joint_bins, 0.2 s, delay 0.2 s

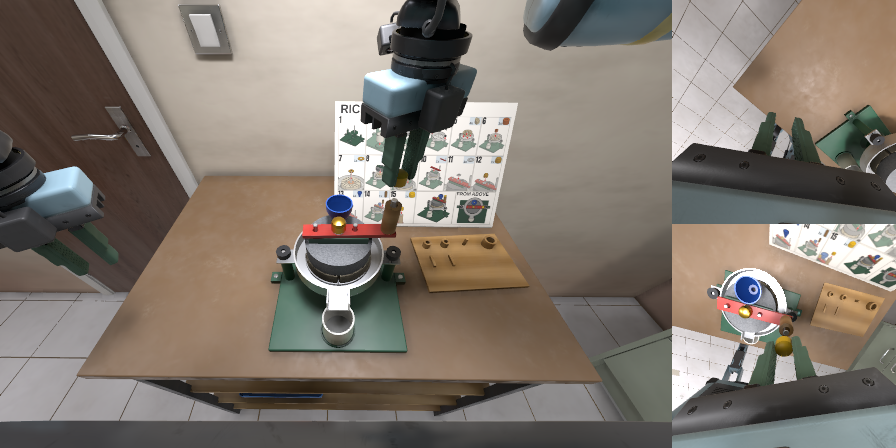R joints 148 25 -100 96 -60 91 39, 457 -86 287, 0 0 -100, 49 -87 0, 23. L joints 149 72 -108 126 -73 96 84, 372 335 202, 0 0 -100, 52 -86 0, 24. Torso joints 429. Base. Head 0 47. Camera 182 0 478, 68 0 -73, 0 -100 0

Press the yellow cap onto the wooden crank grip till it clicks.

127 129 122 133 126 120 129 28 128 128 128 128 128 128 128 56 129 128 128 128 128 128
